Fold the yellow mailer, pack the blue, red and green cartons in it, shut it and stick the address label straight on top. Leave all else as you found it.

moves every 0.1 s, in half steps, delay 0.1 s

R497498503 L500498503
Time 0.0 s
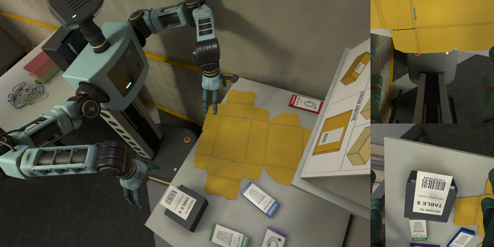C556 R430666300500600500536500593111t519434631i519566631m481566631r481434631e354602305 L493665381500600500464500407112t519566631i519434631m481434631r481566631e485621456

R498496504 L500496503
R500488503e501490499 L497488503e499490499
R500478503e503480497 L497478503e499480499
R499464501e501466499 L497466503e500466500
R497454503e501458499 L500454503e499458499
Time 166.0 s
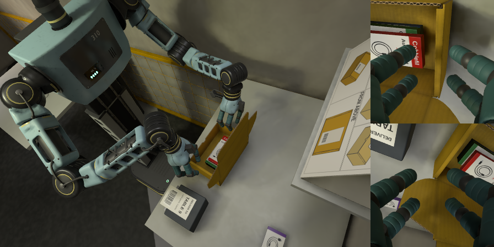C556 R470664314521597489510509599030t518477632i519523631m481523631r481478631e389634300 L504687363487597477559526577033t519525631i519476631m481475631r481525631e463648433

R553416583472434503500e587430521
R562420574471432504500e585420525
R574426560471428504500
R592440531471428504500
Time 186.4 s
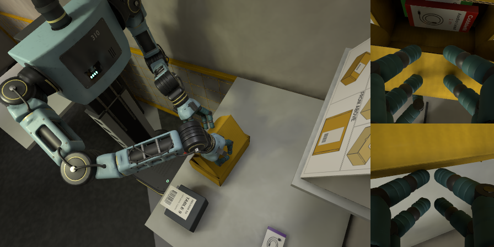C556 R495675326532593519557466575003t518490631i519510631m481510631r481490631e403622302 L481674350547575453560512579022t518519631i519481631m481481631r481521631e430662442

R487510512 L495530506489500475500
R482514513 L487540509494500475500r500499500
R481514514t502500501 L485538511501500482500r500499500
R482516513 L487540509509500488500r500498500
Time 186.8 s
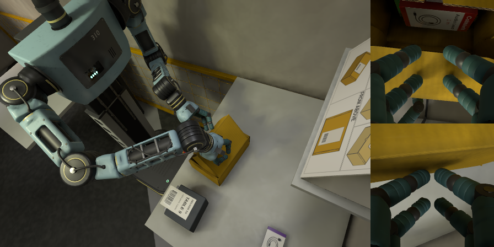C556 R494676328532593519557466575003t518490631i519510631m481510631r481490631e402623301 L480678351555567451561508579022t518519631i519481631m481481631r481521631e427662448

R482518513e491504494 L490542507511500492500
R482520513 L492542506508500494500r500499500
R484518512t501499500 L493538508m500498501
R485518511 L493534508
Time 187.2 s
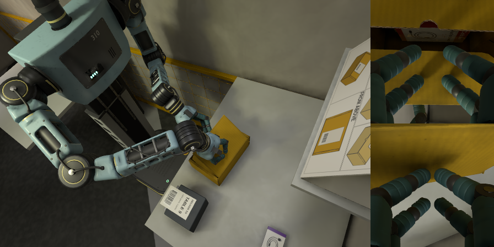C556 R491679329532593519557466575002t519491631i519510631m481510631r481490631e400624300 L478685352559567454561501579022t518519631i519481631m481483630r481519631e426662450

R485518511 L493530508m500497502
R486518508 L493528508
R488516507 L492522506m500496502
R491512504t501498501 L494514505
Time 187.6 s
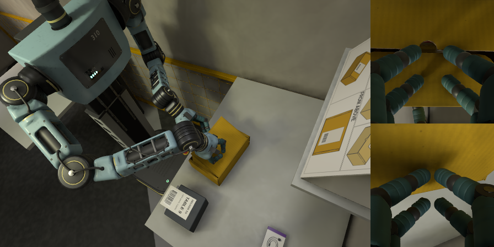C556 R489682331532593519557466575002t519491631i519510631m481510631r481490631e399625300 L477690354559567454561501579022t518519631i519481631m481483631r481519631e424662452

hold
Lm500495501
L500500500
Rt501497501
Lm500495501
R494506502 L498498501m500495501
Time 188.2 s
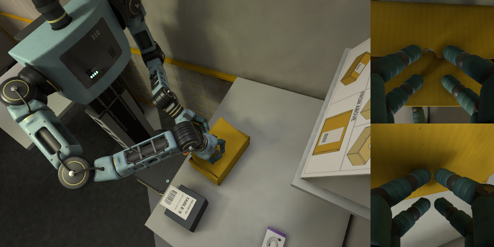C556 R489683331532593519557466575002t519491631i519510631m481510631r481490631e398626300 L476692354559567455561500579022t518519631i519481631m481482631r481519631e424662453

R492510503t500496501 L495498504m500494501
R491514504 L487494509
R489518505 L480486517500500500500
R488522507 L478474528m500497501
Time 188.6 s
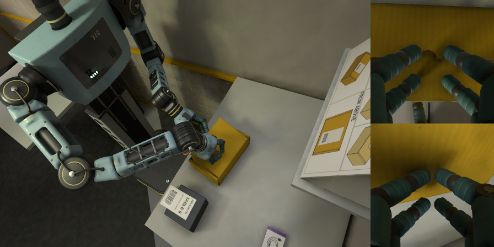C556 R489684332532593519557466575002t518491630i519510631m481510631r481490631e398626300 L475692355559567455561500579022t518519631i519481631m481479631r481519631e423662454

R488526507 L483466537t500501500i500499500r500501500
R489528505t501496502 L496468535499500498500m500502500
R491528504 L513474528498500497500m500503499e500496520
R491528504t501496502 L530476520496500495500m500503499
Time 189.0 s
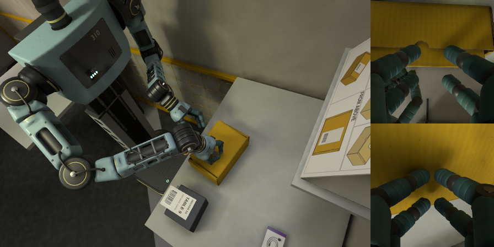C556 R487688333532593519557466575003t519490631i519510631m481510631r481490631e397628301 L472686361559567454561501579023t518519631i519480631m481477632r481519631e422661459

R491524502 L543474521495500494500
R493520500 L551468522494500492500
R494514499t500497501 L557466527494500492500
R496510501 L557464527493498490500
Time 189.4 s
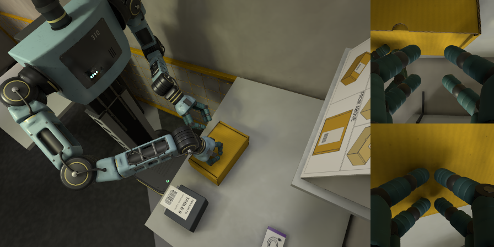C556 R486691333532593519557465575004t519490631i519510631m481510631r481490631e396629301 L480682364561563452561501579023t518520631i519480631m481479631r481520631e424661462

R497506500t500497501 L553466525494498492500
R499494498 L543472521494500492500
R500480497 L535478517
R493460490502492496500
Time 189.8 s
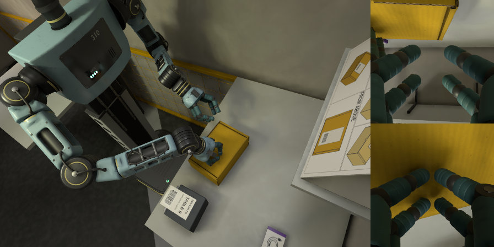C556 R486691333531593519557466575005t519489632i519510631m481510631r481490631e396629301 L489676368564559450561501579023t518520631i519480631m481479631r481520631e429659466

R483442487504482492500t500501500 L508492504
R477434482506476491500t500502499
R476434481506476491500t500503499
R482454486505482494500
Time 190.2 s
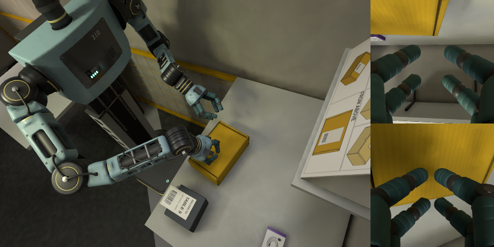C556 R484682331533591524548462579005t519489632i519510631m481510631r481490631e393627297 L491675369564558450561501579023t518520631i519480631m481479631r481520631e431659467

R491476494
hold
hold
hold
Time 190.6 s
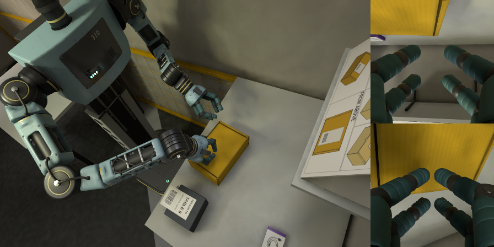C556 R483677330533590528542459581003t519490631i519510631m481510631r481490631e390625294 L491675369564558450561500579023t518520631i519480631m481479631r481520631e431659467

R473498490475488496500t500494500i500506500m500506500r500494500
R446498480448474491500t500490500i500510500m500510500r500490500
R416500470422460485500
R401502466408452483500 L500498500501500502500t500496500i500505500m500505500r500495500
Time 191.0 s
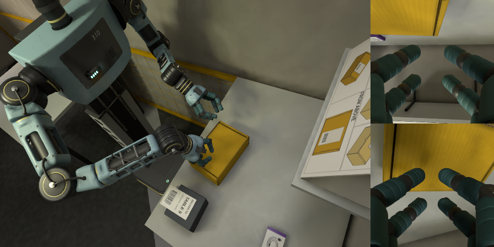C556 R478677327535593514533474591016t519483631i519516631m481516631r481484631e388624292 L491675369564558450561501579023t518520631i519480631m481479631r481520631e431659467

R393502462399448485500 L517500490506510518500
R390502462397446484500 L537502476512520536500t500496500i500505500m500505500r500495500
R390506459397448484500 L554502465517530550500t500496500i500505500m500505500r500495500
R390508459397448484500e433492482 L558500460519532556500t500496500i500505500m500505500r500495500
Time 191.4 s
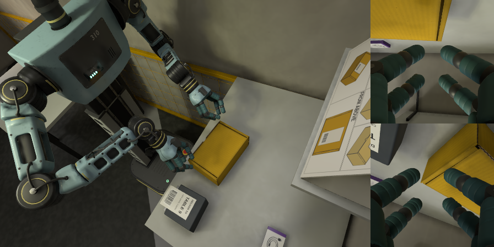C556 R460678320546584473503529596023t519480631i519520631m481520631r481480631e378620287 L495676366553567449566505575015t518515631i519485631m481484631r481515631e436659465

R389506457395448482500 L556498461518534559500t500496500m500505500
R388506456395448482500 L554496463518534559500t500498499i500505498m500505498r500495498
R389508457395448482500 L554498463518534559500t500489495i500519491m500518491r500482491
R396516460400450482500 L555498460517532557500t500496498i500507497m500507497r500493497
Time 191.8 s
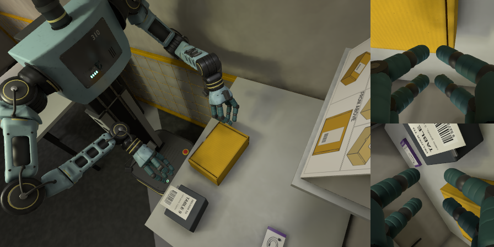C556 R442678311567552447484579559023t519480631i519520631m481520631r481480631e365619284 L504677360516585451575522562004t518511630i519491630m481490630r481509630e456653452

R419544468421458486500e442516508 L553498461516530555500t500490496i500516492m500516492r500484492
R445572473444470491500 L547500466515528551500t500496499i500507497m500508497r500492497
R474586482470484497500 L531500478510518535500t500502501i500498501m500499501r500501501
R493580490 Lt500505502i500494503m500494502r500506502
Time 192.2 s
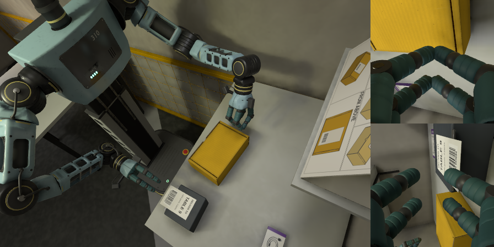C556 R429686305582522448483597514023t519480631i519520631m481520631r481480631e354621285 L512677353479589460575541551000t518508629i519496628m481494629r481506629e471640433

R500552497 Lt500501501i500499501m500499500r500501500
L499498506t500497499i500505498m500505498r500494498
Lt500489495i500516492m500517492r500483492
Lt500484492i500522487m500523487r500477487
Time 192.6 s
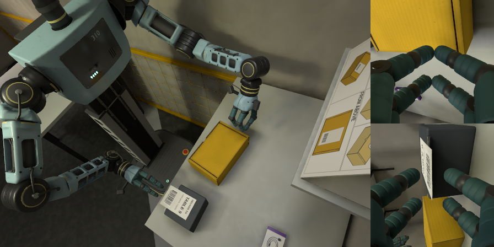C556 R429694304583520449483598511023t519480631i519520631m481520631r481480631e357627287 L513677352474589461575544550000t518509630i519495629m481493629r481506629e473636428

Lt500502502i500493502m500496502r500505502
Lt500504502m500495502r500506502
Lm500495502r500506502
R509502496t500503499i500496499m500497499r500503499
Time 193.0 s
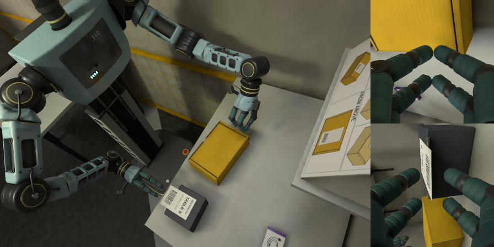C556 R429694304583521449482598511023t519480631i519520631m481520631r481480631e357627287 L513677352475589461575543551002t518510631i519492630m481491630r481509630e473636428

R530506483t500506498i500491497m500491497r500509497
R545508474t500502499i500497499m500497499r500503499 Lt500499500
R549506472t500505499i500493498m500493498r500508498 Lt500499500
R536504481t500499501i500500501m500501501r500499501
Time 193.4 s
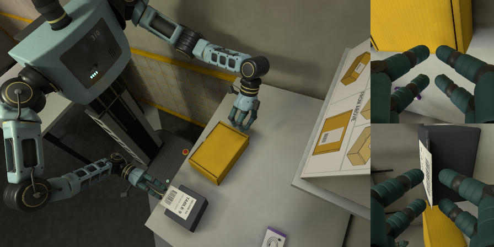C556 R434695300583521449482598511014t519484630i519515630m481515629r481485630e358627287 L513677352475589461575543551005t518511631i519489631m481489631r481511631e473636428

R519500489t500503500i500494499m500495499r500505499 Li500501500m500501500r500499500
Rt500500501i500500501m500500501r500500501
Rt500499501i500503502m500503502r500497502
Rt500503501i500499502m500499502r500501502
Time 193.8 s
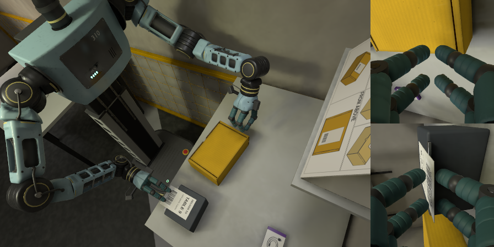C556 R438696298583521449482598511009t519486630i519511630m481512630r481488630e360627287 L513677352475589461575543551004t518510631i519490631m481490631r481510631e473636428

Rt500504500i500497501r500503501
Rt500505500i500495500m500496500r500505500
Rt500505500i500494500m500495500r500505500
Rt500505500i500495500m500495500r500505500
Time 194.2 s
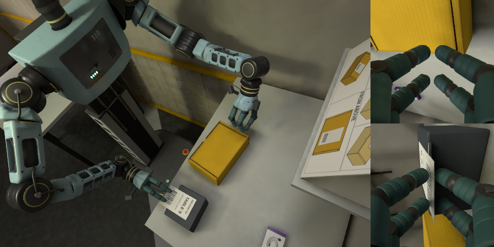C556 R438696298583521449482598511003t519490631i519510631m481511631r481490631e360627287 L513677352475589461574543551004t518510631i519490631m481490631r481510631e473636428

Rt500505500i500495500m500495500r500505500
R498490504t500501499i500498499m500499499r500501499
R498474504t500504498i500492496m500494497r500507497
R493448508t500508496i500486493m500488494r500512494
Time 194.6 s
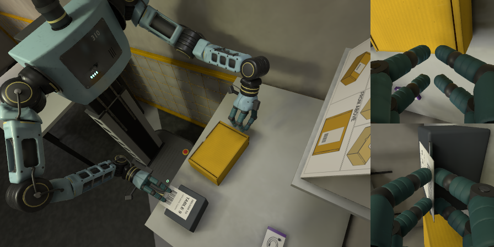C556 R438695298583521449482598511000t519493631i519507632m481508631r481492631e360627287 L513677352475589461575543551004t518510631i519490631m481490631r481510631e473636428

R484422512t500510495i500483491m500485493r500516492e471458481
R476406515r500514492
R476404515i500485492
R482424513m500487493
